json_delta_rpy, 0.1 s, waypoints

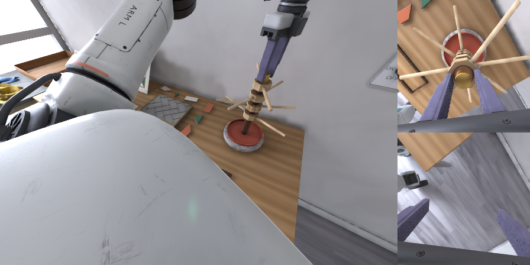R 470 -215 290, 0 0 -100, 93 -37 0, 128. L 581 290 333, 0 0 -100, 100 -5 0, 40. Base. Head 53 49. Camera 117 62 557, 40 53 -75, 80 -61 0

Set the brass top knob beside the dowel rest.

{"right": {"position": {"x": 0.1, "y": -0.6, "z": -0.5}, "rotation": {"roll": 0.5, "pitch": -0.3, "yaw": -0.6}}, "left": {"position": {"x": -0.7, "y": 0.0, "z": -0.3}, "rotation": {"roll": -0.3, "pitch": 0.2, "yaw": -36.7}}, "base": {"forward": 0.1, "left": 0.1, "turn_left": 0.0}, "head": {"pan": -0.5, "tilt": -0.3}}
